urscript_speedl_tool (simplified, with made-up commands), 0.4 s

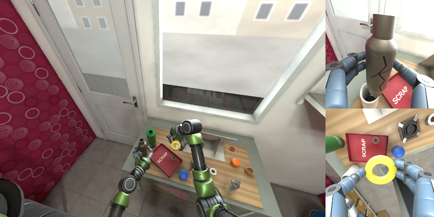R 84 670 410, 0 100 0, 83 0 -56, 55, tips 0 -36 145, 12 36 147, -12 37 147. L -129 704 403, -13 25 96, 99 -1 14, 46, tips 0 31 145, 12 -31 146, -12 -32 146. Base. Camera 982, 0 66 75, 100 0 0

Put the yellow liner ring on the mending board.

right: speedl(in_tool([0.093, 0.156, 0.025, 0.01, -0.01, 0.34]), a=5)
right: rq_move(174)
right: set_thumb([0.000, 0.000, 0.000])
right: set_index([0.000, 0.000, 0.000])
right: set_middle([0.000, 0.000, 0.000])
left: speedl(in_tool([-0.030, 0.142, 0.039, 0.14, -0.69, -0.19]), a=5)
left: rq_move(191)
left: set_thumb([0.000, 0.000, 0.000])
left: set_index([0.000, 0.000, 0.000])
left: set_middle([0.000, 0.000, 0.000])
set_base([0.000, 0.000, 0.000])
